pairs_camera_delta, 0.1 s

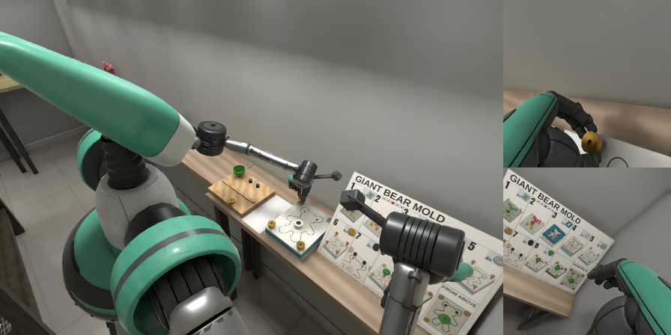R 263 191 466, 3 80 60, 83 -35 43, 96, tips 15 -12 123, 21 106 124, 4 106 125, -13 107 122, -28 104 102. L 192 111 1056, 3 80 60, -3 60 -80, 20, tips 15 -29 124, 24 -64 125, 6 -65 125, -10 -42 56, -22 -42 51. Base. Camera 810, -3 -80 -60

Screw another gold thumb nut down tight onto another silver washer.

R: position x=+0 y=+0 z=+0 | L: position x=+0 y=+6 z=+6 grip=-14 thumb thumb_x=+1 thumb_y=-11 thumb_z=-3 index index_x=-1 index_y=+5 index_z=-1 middle middle_x=+0 middle_y=+4 middle_z=-1 ring ring_x=+0 ring_y=+0 ring_z=+0 little little_x=+1 little_y=+1 little_z=+1
